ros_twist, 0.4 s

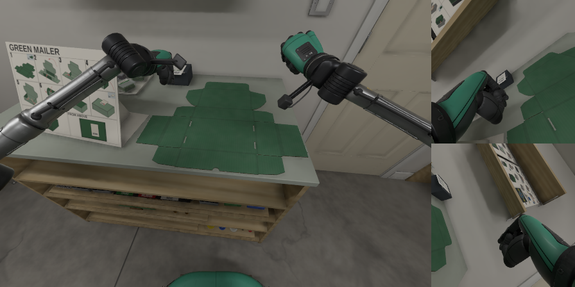R 669 -209 1103, 86 -16 -48, 49 53 70, 0, tips 21 44 80, 17 48 125, 6 44 74, -10 40 67, -22 39 60. L 665 153 1037, 42 -3 -91, -90 10 -42, 0, tips 21 -44 80, 18 -48 125, 6 -44 74, -10 -41 66, -22 -39 60. Base. Head 0 39. Camera 143 1 1289, 68 1 -73, 1 -100 0

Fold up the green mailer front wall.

right_twist: {linear: {x: -0.055, y: -0.116, z: -0.189}, angular: {x: 0.96, y: 0.74, z: -0.66}}
right_gripper: {position: 0.000}
right_thumb: {thumb_x: 0.000, thumb_y: 0.000, thumb_z: 0.000}
right_index: {index_x: 0.000, index_y: 0.000, index_z: 0.000}
right_middle: {middle_x: 0.000, middle_y: 0.000, middle_z: 0.000}
right_ring: {ring_x: 0.000, ring_y: 0.000, ring_z: 0.000}
right_little: {little_x: 0.000, little_y: 0.000, little_z: 0.000}
left_twist: {linear: {x: 0.000, y: 0.000, z: 0.000}, angular: {x: 0.00, y: 0.00, z: 0.00}}
left_gripper: {position: 0.000}
left_thumb: {thumb_x: 0.000, thumb_y: 0.000, thumb_z: 0.000}
left_index: {index_x: 0.000, index_y: 0.000, index_z: 0.000}
left_middle: {middle_x: 0.000, middle_y: 0.000, middle_z: 0.000}
left_ring: {ring_x: 0.000, ring_y: 0.000, ring_z: 0.000}
left_little: {little_x: 0.000, little_y: 0.000, little_z: 0.000}
cmd_vel: {linear: {x: 0.000, y: 0.000}, angular: {z: 0.000}}
head: {pan: 0.00, tilt: 0.00}
